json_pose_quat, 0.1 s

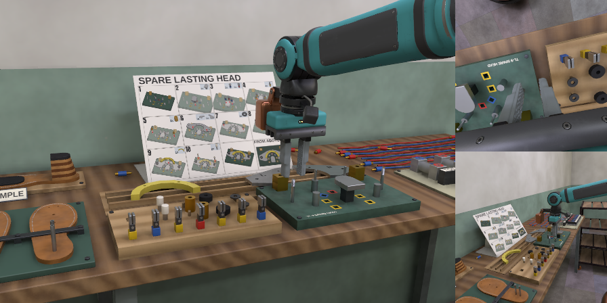R 418 -465 94, 0 -1 -100, 82 58 -1, 26. Base. Camera 348 403 379, 23 -93 -28, -97 -24 2
{"arm": {"position": [0.418, -0.465, 0.094], "rotation": [0.002, 0.461, 0.887, -0.004], "gripper": 0.026}, "base": [0.000, 0.000, 0.000]}

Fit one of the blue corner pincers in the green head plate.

{"arm": {"position": [0.460, -0.427, 0.094], "rotation": [0.003, 0.461, 0.887, 0.000]}}
